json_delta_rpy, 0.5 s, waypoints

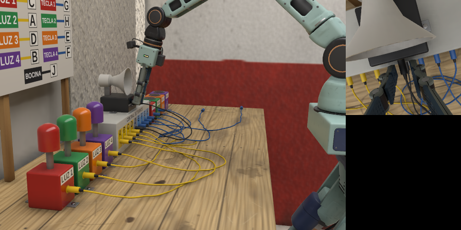R 649 -207 955, 25 -1 -97, -6 -100 -1, 26. Base. Camera 348 1149 1205, 13 -97 -22, -99 -14 1

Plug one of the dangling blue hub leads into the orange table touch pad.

{"arm": {"position": {"x": -18.3, "y": 2.1, "z": 26.3}, "rotation": {"roll": 0.0, "pitch": -0.1, "yaw": -2.0}, "grip": 0.21}, "base": {"forward": -0.1, "left": 0.0, "turn_left": 0.0}}
